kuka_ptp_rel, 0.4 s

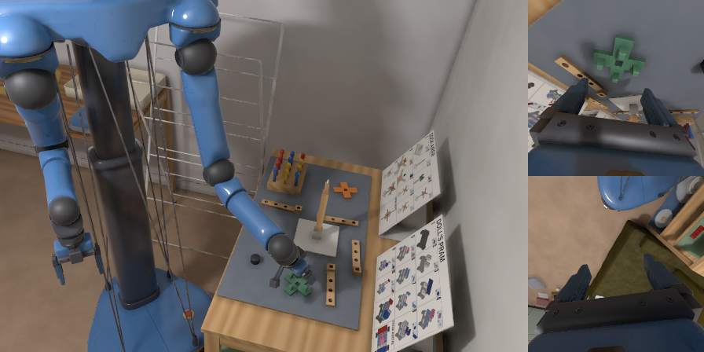R joints 8 -40 136 0 -88 0, 225 -236 941, 14 -2 -99, 14 99 0, 94. L joints 5 13 72 -31 -88 97, 491 368 867, -9 51 -86, -98 -17 0, 94. Torso joints 803. Base. Camera 1166 -314 2004, -63 46 -63, 55 83 7

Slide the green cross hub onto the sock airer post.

R: PTP_REL {A1 0.10, A2 -0.03, A3 0.01, A4 0.02, A5 0.03, A6 -0.10}
L: PTP_REL {A1 -0.01, A2 0.49, A3 -3.00, A4 0.34, A5 2.46, A6 1.16}
